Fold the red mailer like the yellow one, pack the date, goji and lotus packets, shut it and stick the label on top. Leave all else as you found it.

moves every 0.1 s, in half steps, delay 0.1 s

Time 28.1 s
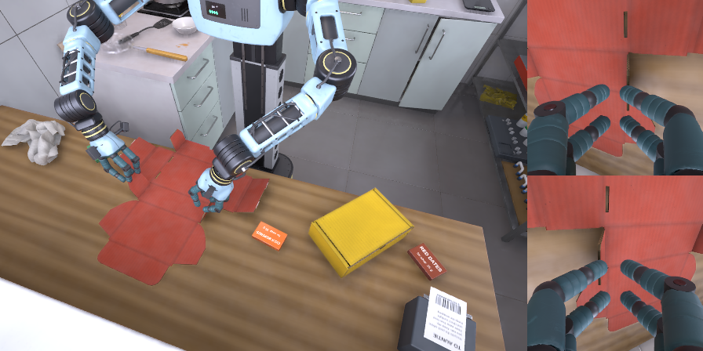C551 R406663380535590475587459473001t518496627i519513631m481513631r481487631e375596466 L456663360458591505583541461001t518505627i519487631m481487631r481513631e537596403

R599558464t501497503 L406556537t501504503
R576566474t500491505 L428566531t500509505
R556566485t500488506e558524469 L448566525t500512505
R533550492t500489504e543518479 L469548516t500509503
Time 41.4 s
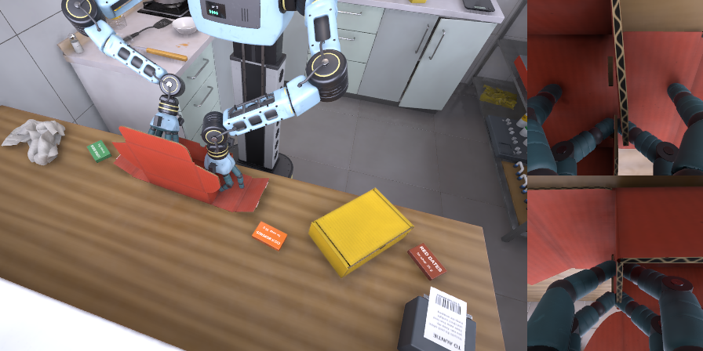C551 R416670408476574437593500463000t518496630i519510630m481505630r481494630e370591470 L467680386498600493593499463102t520559632i519440631m481494627r481507627e537595403

hold
R504506500497500501500t500515492i500476487m500478487r500521487 L502510501t499490499i500512500m500491504r500508503
R510508499495500501500t500524484i500465475m500467474r500533475 L502500501
R515512498491500504500t500526482i500462471m500464470r500536471 L502494501t499489499i500513500m500492504r500507503
R518514497484500507500 L502486501t499488500i500515501r500504502
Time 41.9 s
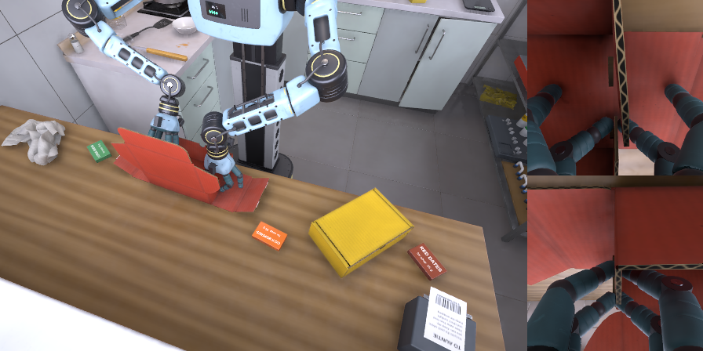C551 R416670407475573436593499463000t518496630i519509630m481505630r481495629e370592470 L467680386499600493593499463092t519551631i519443630m481488630r481513630e537595403

R515524498478500510500i500462471 L500468500499500502500t499487500i500515501m500498501
R510530499472500511500 L498444499502500504500t500487500i500513500e514470492
R504530500478500510500 L504406493510500506500t500489500i500513500r500501500e531454491
L517380487519500511500t500495500i500506500e551446493
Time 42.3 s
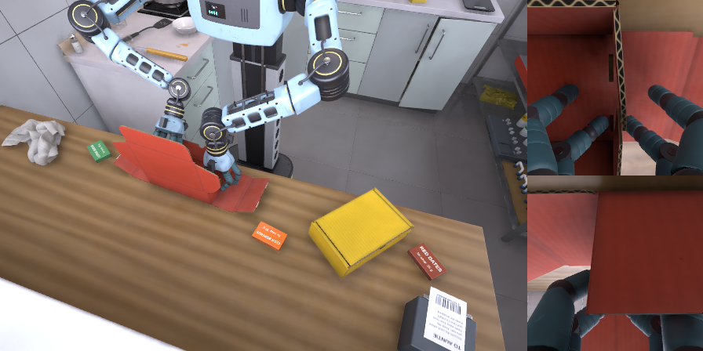C551 R419672406472563428593500464000t518496630i519509630m481504629r481497628e374597468 L467674386498600493593499463059t519536631i519460631m481485631r481515631e539591402

L542390476526502530500t500497500i500505500
R497522501 L571420468533502550500i500504500m500484500r500515500
R497522501499500502500 L599458459533502566500
L619490453531500572500
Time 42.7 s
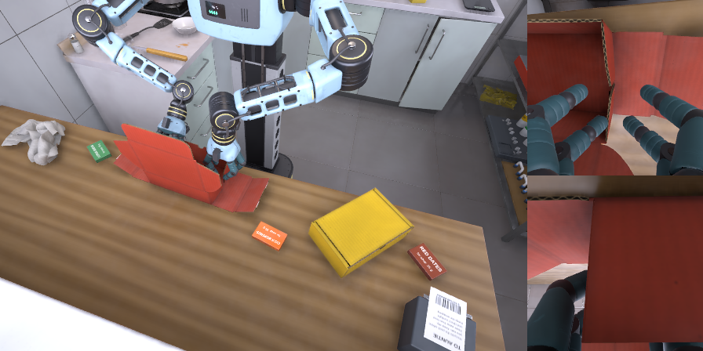C551 R419672406471561426593499463000t517496630i519508630m481505630r481497628e374598468 L474658383481598508591520464048t519531631i519467631m481478631r481522631e557587405

R496522500 L631526445525498567500
R496522500 L629556444519498558500
L598576456511498539500
R496524500 L560580473r500501500
